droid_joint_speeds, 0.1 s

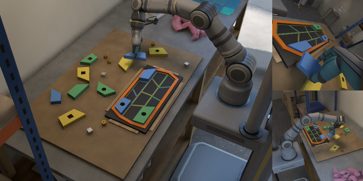R joints -1 39 -10 68 40 90 -120, 514 51 935, 0 0 -100, -28 96 0, 24, tips 13 14 105, 13 64 105, 5 38 53. Torso joints 480. Base. Camera -42 1063 1798, 35 -63 -69, -87 -49 1

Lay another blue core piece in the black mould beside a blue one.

[-0.25, 0.12, 0.23, -0.23, -0.43, 0.43, -0.54, 0.89, 0.000, 0.000, 0.000, 0.000, 0.000, 0.000, 0.000, 0.000, 0.000, 0.000, 0.000, 0.000, 0.00]
